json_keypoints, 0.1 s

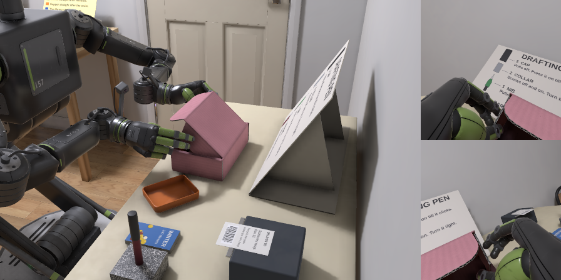R 535 -94 90, 84 41 -36, 53 -76 38, 28, tips 15 24 125, 26 71 127, 6 63 124, -10 42 57, -21 40 52. L 543 105 93, 82 -45 -35, -56 -73 -39, 4, tips 16 -33 125, 26 -56 127, 6 -48 124, -10 -43 56, -22 -42 51. Base. Camera 858 -855 561, -28 82 -49, 95 31 -2
{"right": {"points": [434.3, -142.4, 132.8, 522.6, -75.5, 80.8, 547.8, -111.7, 99.0], "thumb": [15.3, 24.3, 124.9], "index": [25.9, 71.2, 126.7], "middle": [6.2, 62.8, 123.9], "ring": [-10.1, 41.9, 57.4], "little": [-21.5, 40.5, 52.2]}, "left": {"points": [444.4, 159.1, 134.7, 536.5, 96.6, 88.5, 550.0, 114.1, 97.8], "thumb": [15.7, -32.9, 124.8], "index": [26.2, -55.8, 126.9], "middle": [6.2, -48.0, 123.6], "ring": [-9.8, -43.0, 55.9], "little": [-21.8, -42.0, 50.6]}, "base": [0.0, 0.0, 0.000]}

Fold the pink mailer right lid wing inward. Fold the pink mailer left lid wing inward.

{"right": {"points": [419.1, -146.1, 133.3, 500.6, -70.4, 75.9, 538.7, -124.2, 103.4], "thumb": [15.3, 13.2, 124.4], "index": [23.8, 81.0, 125.1], "middle": [6.1, 78.6, 125.4], "ring": [-10.2, 41.0, 61.4], "little": [-21.5, 39.0, 56.7]}, "left": {"points": [444.8, 158.9, 134.1, 537.6, 97.7, 87.9, 549.0, 112.2, 95.8], "thumb": [14.9, -43.6, 121.6], "index": [21.8, -44.4, 122.5], "middle": [6.1, -47.8, 123.5], "ring": [-9.9, -43.2, 55.8], "little": [-21.5, -42.0, 50.5]}, "base": [0.1, -0.2, 0.000]}
